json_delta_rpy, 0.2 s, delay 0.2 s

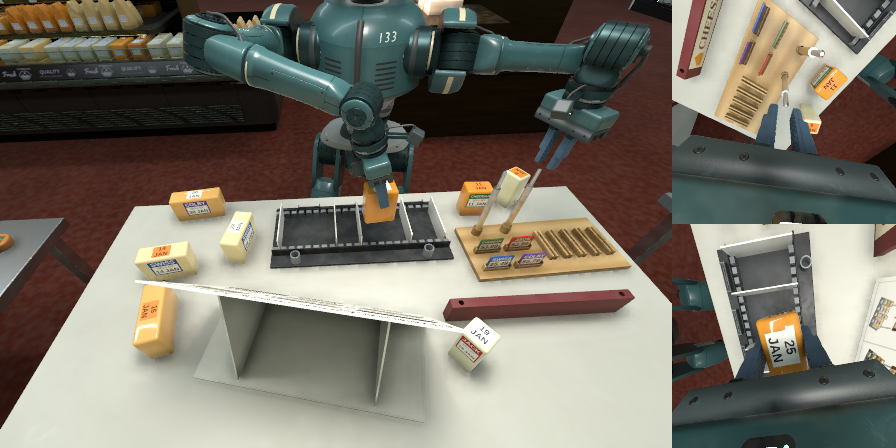R 390 94 162, -8 23 -97, 95 33 0, 45. L 301 421 232, 0 0 -100, -81 -58 0, 18. Base. Camera 894 108 595, -67 -15 -73, -20 98 -2

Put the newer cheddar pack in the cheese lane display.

{"right": {"position": {"x": -9.4, "y": 41.6, "z": -6.9}, "rotation": {"roll": 0.6, "pitch": -0.1, "yaw": -1.6}, "grip": 0.37}}
